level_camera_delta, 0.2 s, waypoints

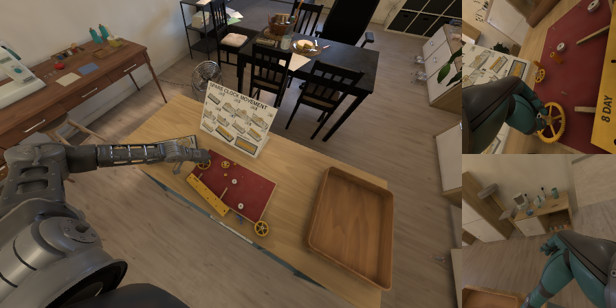R 503 494 -317, 26 57 78, 83 29 -49, 96, tips 15 -12 123, 21 106 124, 4 106 125, -13 107 122. L -152 740 405, -4 95 30, -99 1 -17, 3, tips 14 -37 124, 24 -56 126, 7 -54 125, -10 -42 56. Base. Head 36 59. Camera 787, 0 85 52, 100 0 0

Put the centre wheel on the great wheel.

R500500500 L500496500500500500497t502488496i498510496m500503498r500500500 E500500
